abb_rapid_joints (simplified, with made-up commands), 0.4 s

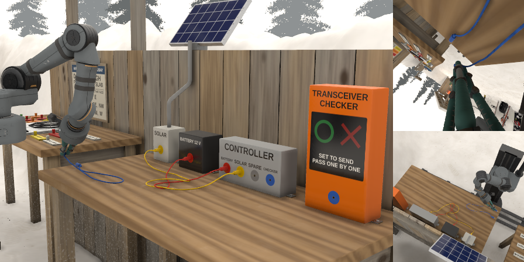R joints -29 89 53 137 32 52 -113, 356 95 78, 12 78 -62, -9 -61 -79, 9. Torso joints 793. Base. Camera -397 -1595 452, 63 76 -16, 77 -64 0
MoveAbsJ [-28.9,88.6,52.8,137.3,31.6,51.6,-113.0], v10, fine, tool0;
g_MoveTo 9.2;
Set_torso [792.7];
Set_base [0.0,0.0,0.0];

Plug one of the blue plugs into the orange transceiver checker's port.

MoveAbsJ [-28.5,88.5,52.9,137.2,31.2,51.8,-112.9], v40, fine, tool0;
g_MoveTo 0.3;
Set_base [0.1,-17.3,0.0];
